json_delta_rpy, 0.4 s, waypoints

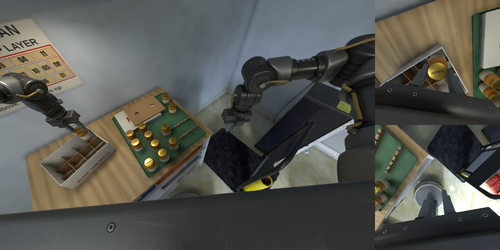R 441 -239 221, 0 0 -100, 0 -100 0, 22. L 541 557 158, 0 0 -100, 15 -99 0, 45. Base. Head -5 55. Camera 123 -5 728, 57 -5 -82, -8 -100 0

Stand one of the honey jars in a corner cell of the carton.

{"right": {"position": {"x": -0.4, "y": 0.3, "z": 0.5}}, "left": {"position": {"x": -3.0, "y": -1.0, "z": -45.6}, "rotation": {"roll": 0.0, "pitch": -0.2, "yaw": 0.0}, "grip": 0.31}, "base": {"forward": 0.6, "left": 0.0, "turn_left": 0.0}}
